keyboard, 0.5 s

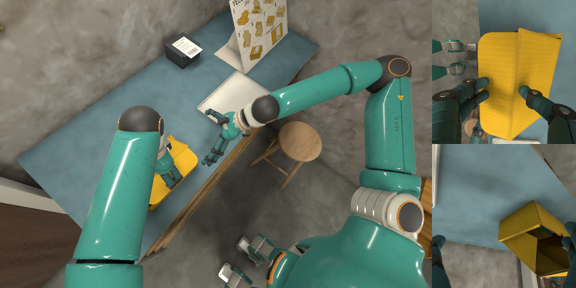R 30 601 305, -62 79 2, 1 4 -100, 126, tips 0 -93 133, 12 92 135, -12 92 135. L -87 544 158, 4 100 -6, -75 7 66, 45, tips 0 32 145, 12 -30 147, -12 -31 147. Base. Camera 1552, 10 90 42, 99 -11 0

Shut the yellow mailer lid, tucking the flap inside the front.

R> a20 f5 w1 k1 q18 l2 L> x1 middle 0 0 -1
